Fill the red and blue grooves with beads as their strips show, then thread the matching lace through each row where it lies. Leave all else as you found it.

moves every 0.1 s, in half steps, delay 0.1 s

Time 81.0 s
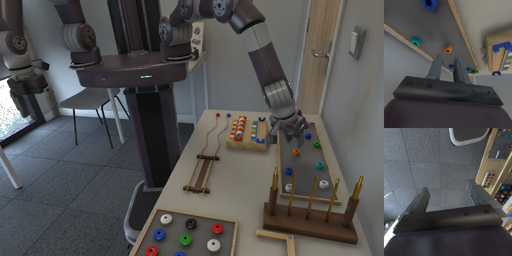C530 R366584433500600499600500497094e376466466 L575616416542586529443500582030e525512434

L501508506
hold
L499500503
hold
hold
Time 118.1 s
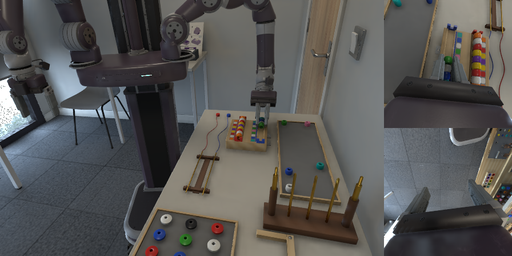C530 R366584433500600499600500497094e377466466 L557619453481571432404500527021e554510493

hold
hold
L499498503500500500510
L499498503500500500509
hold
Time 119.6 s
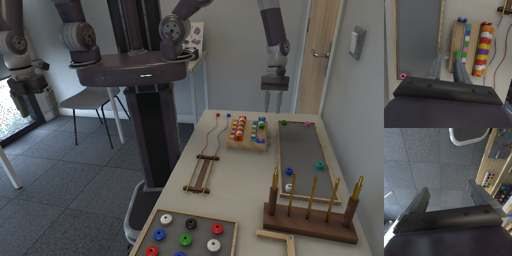C530 R365584433500600499600500497094e377466466 L568607455488593465405500532030e546490481

L578498514539506484500
L580506513542506484500
L578514514547506481500
L578522516551506476500
L573528517556508473500
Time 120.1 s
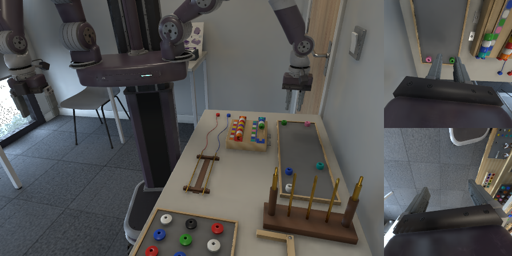C530 R366584433500600499600500497094e377466466 L589607458500600503407499538030e548495471

L560530515555508474500
L547530512548508476500
L531526509535506481500
L517524509517504490500
L507518508
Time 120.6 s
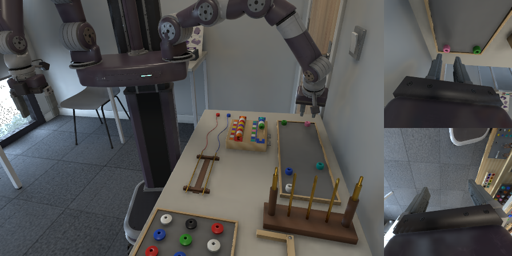C530 R366584433500600499600500497094e376466466 L604615461521587544410499543030e550514458

L500510504
L499504503502500499500
hold
L498498501
hold
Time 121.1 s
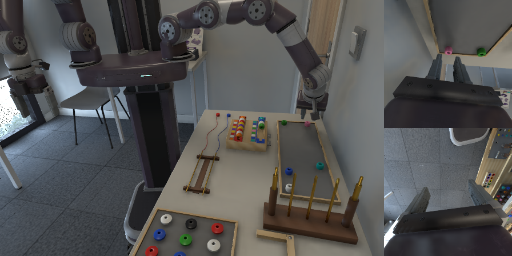C530 R366584433500600499600500497094e376466466 L605618462522586547410500543030e550518457

hold
L500514507
L502530511
L502534511
L503530510499500498500
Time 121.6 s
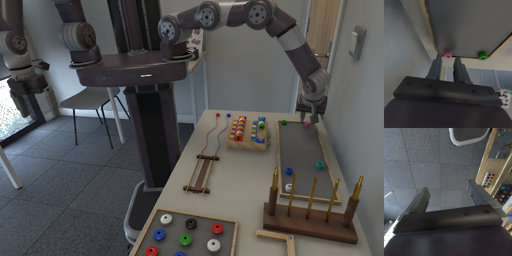C530 R366584433500600499600500497094e376466466 L605622463522586547410500543030e551521457

L501522509
L500514507
hold
L498500501500500500488
hold
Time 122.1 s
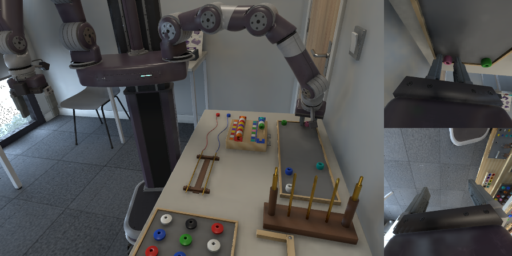C530 R366584433500600499600500497094e376466466 L606627465523586546410500543030e552526458

hold
hold
L498496501498500501500
L496484500494500501500
L488470500487498505500
L474462495472496515500
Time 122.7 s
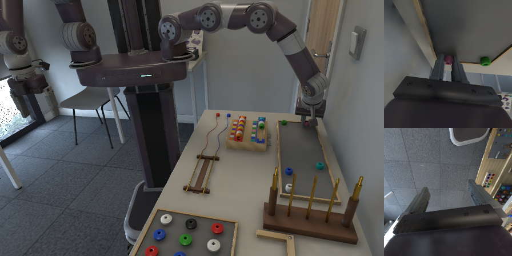C530 R366584433500600499600500497094e376466466 L606625464522587544410500543021e552524459

L461458489458494520500
L447458485452492522500
L435460481451492523500
L427464476451492520500
L421468473455492518500
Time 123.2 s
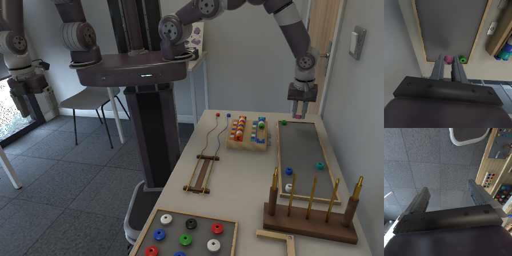C530 R366584433500600499600500497094e376466466 L592615460503600507408500538021e551505468

L419474474459494517500
L418478472461496516500
L421484473463494515500
L423488476463494515500
L425492475458494516500
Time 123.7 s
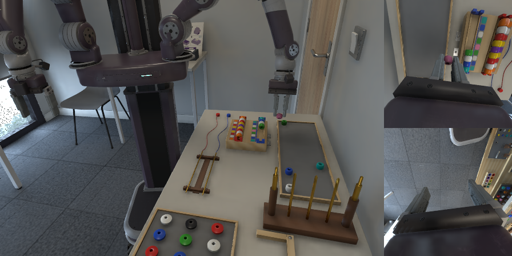C530 R366584433500600499600500497094e377466466 L571610453490596472405500533021e547493476

Re501500502 L430496477454494516500e515518537
L444502480449494516500
L460508487450494514500
L474520492466494509500
L484530496481496504500
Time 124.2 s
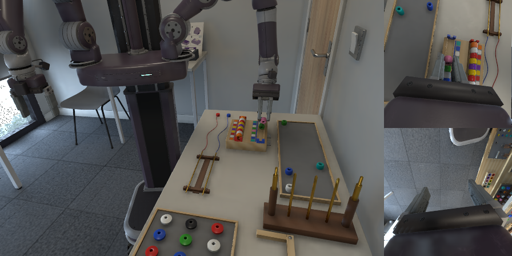C530 R366584433500600499600500497094e377466466 L557611448481574436404500528021e551500486

L491530501
L496526500
L498516501
L499508503500500500500
L500502504
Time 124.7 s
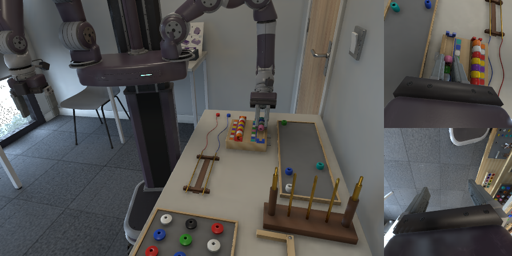C530 R366584433500600499600500497094e377466467 L555618448481571432404500527021e554509489

L500500507
L500500507
L499498505
hold
hold
hold
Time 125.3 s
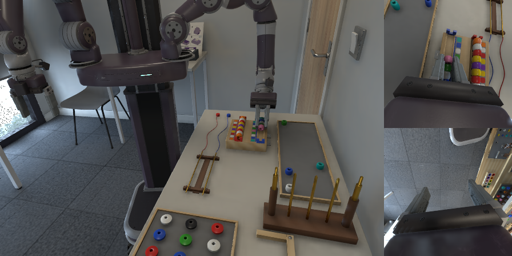C530 R366584433500600499600500497094e377466466 L556619449481571432404500527021e554510490

L498498501500500500510
L498498501500500500509
hold
L498498501
L498492501
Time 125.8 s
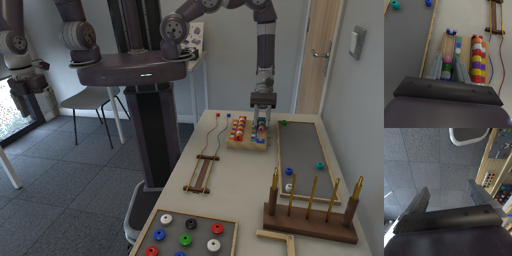C530 R366584433500600499600500497094e377466467 L556619449481571432404500527030e554510490

L499482503502504499500
L503476505511512496500
L506474506523522491500
L508474509532532488500
L513476513540542481500
